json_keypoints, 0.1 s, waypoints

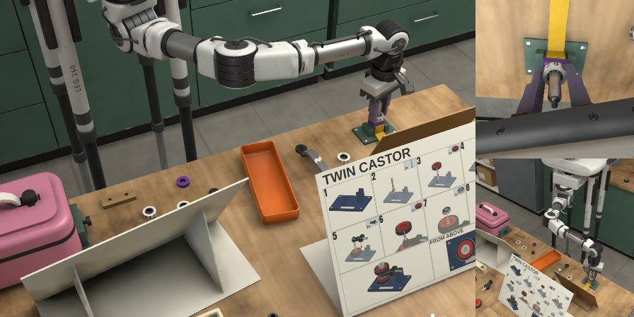R 665 454 65, -1 0 -100, 18 -98 0, 29. Base. Camera 1541 -425 1055, -64 34 -69, 50 86 -3
{"arm": {"points": [665.6, 453.4, 185.0, 660.4, 478.1, 65.1, 669.3, 429.5, 64.9]}, "base": [0.0, 0.0, 0.000]}

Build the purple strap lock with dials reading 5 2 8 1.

{"arm": {"points": [666.3, 454.3, 181.7, 664.1, 463.9, 61.7, 667.7, 444.0, 61.8]}, "base": [-0.3, -0.3, 0.000]}
